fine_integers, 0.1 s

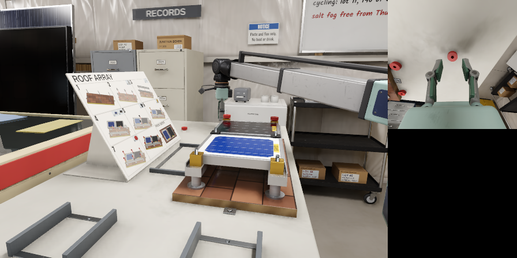R 634 777 937, 0 0 -100, 92 40 0, 44. Base. Camera -542 378 1157, 89 41 -22, 42 -91 0
63426,77746,93702,-17176,-26297,-6,4355,0,0,0

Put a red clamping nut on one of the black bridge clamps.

63426,77746,93202,-17180,-26295,-9,4355,-3,-5,0
